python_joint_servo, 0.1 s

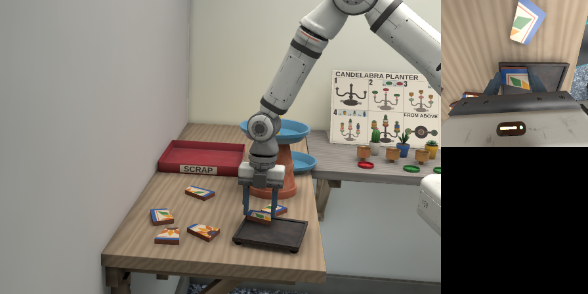R joints 25 46 109 1 25 79, 518 -211 39, 0 1 -100, -97 25 0, 57. Torso joints 524. Camera 730 1121 597, -8 -96 -28, -100 7 3
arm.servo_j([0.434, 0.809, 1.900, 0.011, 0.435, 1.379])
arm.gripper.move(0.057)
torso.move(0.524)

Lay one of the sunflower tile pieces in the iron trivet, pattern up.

arm.servo_j([0.435, 0.818, 1.898, 0.012, 0.428, 1.377])
arm.gripper.move(0.048)
